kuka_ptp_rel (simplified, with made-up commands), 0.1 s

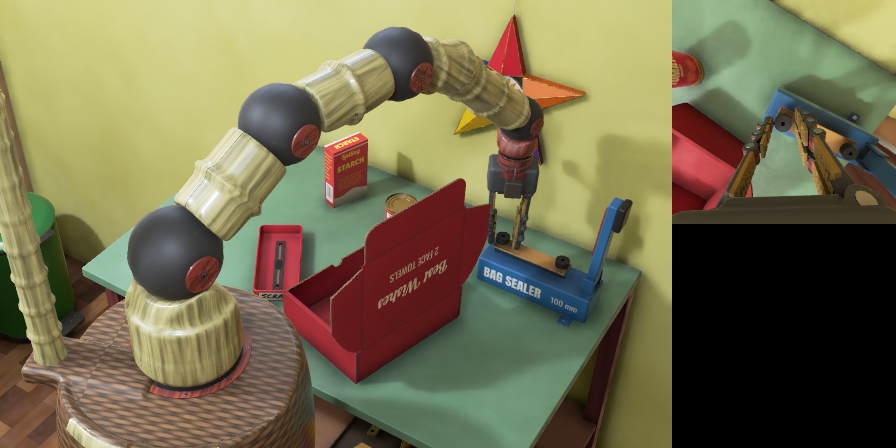R joints 33 58 21 54 0 47 138, 665 -412 110, 0 0 -100, 15 -99 0, 36. Torso joints 456. Base. Camera -898 -463 1425, 74 19 -64, 24 -97 -1

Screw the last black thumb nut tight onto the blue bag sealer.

PTP_REL {A1 -0.04, A2 0.05, A3 -0.01, A4 -0.05, A5 -0.07, A6 0.07, A7 -11.73}
